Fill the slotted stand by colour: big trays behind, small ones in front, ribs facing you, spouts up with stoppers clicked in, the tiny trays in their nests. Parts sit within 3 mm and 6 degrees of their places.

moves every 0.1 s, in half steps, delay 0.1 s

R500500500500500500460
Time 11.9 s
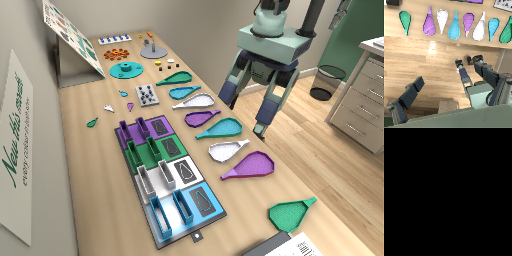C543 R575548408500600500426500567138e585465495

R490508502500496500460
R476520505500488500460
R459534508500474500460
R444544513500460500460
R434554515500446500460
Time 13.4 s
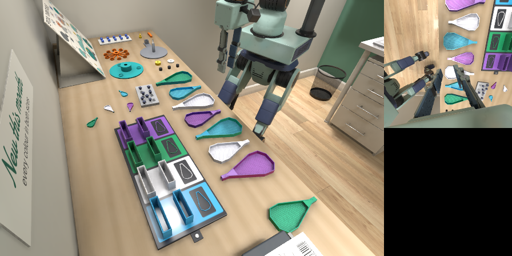C543 R528586418501600500432501426036e570470482

R438550513499452501500
R454536511500468503500
R469524507500482503500
R486512503499492501500
hold
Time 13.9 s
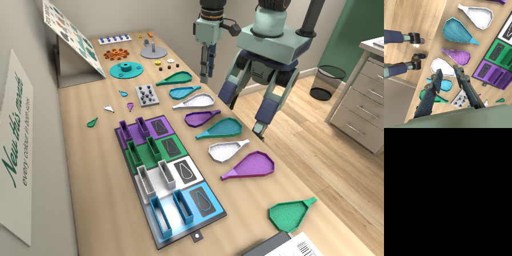C543 R515597420500600500461500408036e559475477

hold
hold
hold
B504500495
B514500482
B527501465
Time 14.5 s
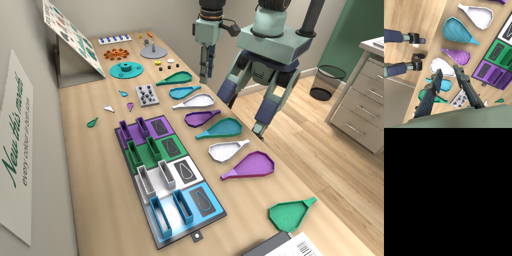C543 R514597421500600500461500408036e558475477

B538501451
B547500441
B551499435
B550499436
R500500500 B546499441
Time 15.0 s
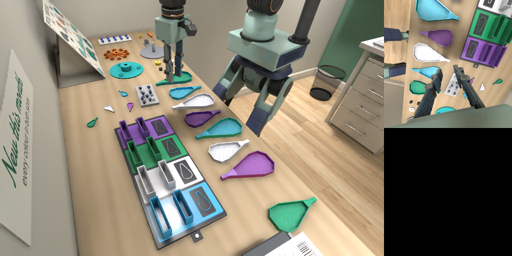C543 R483597422500600500444500417036e537475469

B538500451
B527500465
B514500482
hold
hold
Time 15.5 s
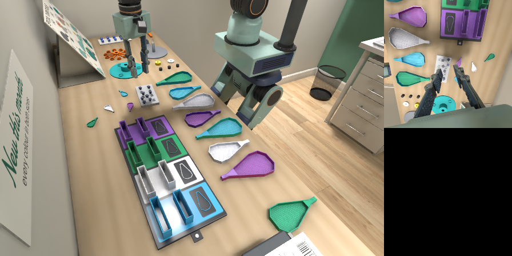C543 R456597427500600500431500427036e517475465

hold
hold
hold
R497502501
R485510509
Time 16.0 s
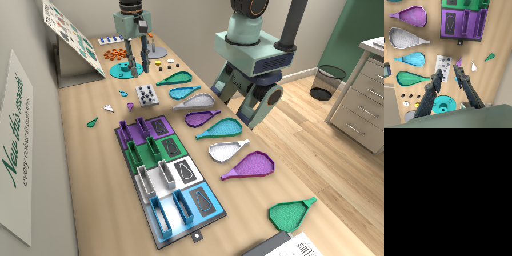C543 R457597427500600500432500427036e518475465

R471522518
R455538529
R443550537
R432558543
R431562545
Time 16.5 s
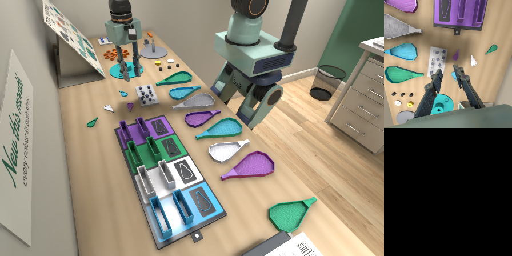C543 R446606434500600500432500427036e509480465

R442562539
R461554525
R479540513
R494528504
hold
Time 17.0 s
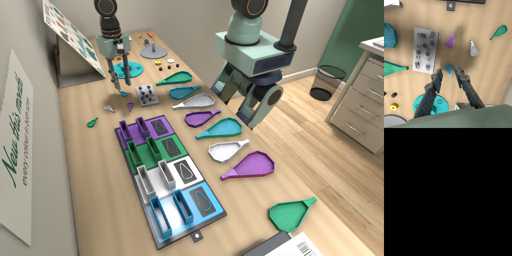C543 R434620442500600500431500427036e495490466

R501504498
hold
hold
R498514504
R495528507
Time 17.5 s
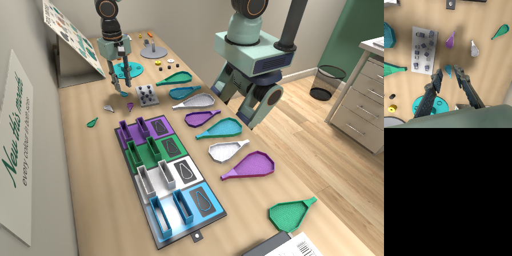C543 R434623442500600500431500427036e493492465

R496532505
R499528502
R500520500
R500516500
R500510500
